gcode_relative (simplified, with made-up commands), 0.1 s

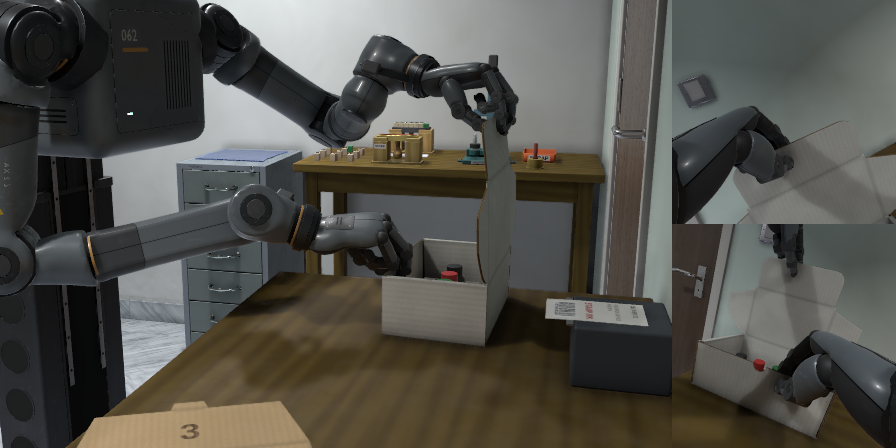R 510 17 874, 41 47 -78, 87 7 50, 0, tips 17 39 123, 24 55 125, 6 52 123, -14 43 57. L 631 86 1077, 56 -30 -77, -82 -6 -57, 0, tips 17 -39 122, 24 -55 124, 6 -53 123, -14 -43 56. Base. Camera 870 -1020 1192, -39 89 -22, 92 40 -1

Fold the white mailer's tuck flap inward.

T1 G91 G1 X0.0 Y0.0 Z0.0 A0.0 B0.0 C0.0 S0.2
T2 G91 G1 X-4.4 Y-0.1 Z-2.3 A0.4 B-3.8 C-0.4 S0.0
